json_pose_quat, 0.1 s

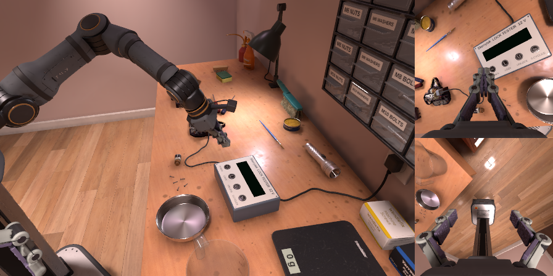R 607 3 1124, 0 0 -100, 0 -100 0, 106. L 505 575 944, 24 39 -89, 45 -86 -26, 0. Camera 871 78 1411, -53 61 -59, 78 62 -7
{"right": {"position": [0.607, 0.003, 1.124], "rotation": [0.001, 1.000, 0.000, -0.001], "gripper": 0.106}, "left": {"position": [0.505, 0.575, 0.944], "rotation": [0.171, -0.950, -0.205, -0.163], "gripper": 0.000}}

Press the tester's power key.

{"right": {"position": [0.606, 0.003, 1.124]}, "left": {"position": [0.507, 0.576, 0.923], "rotation": [0.149, -0.929, -0.289, -0.174]}}
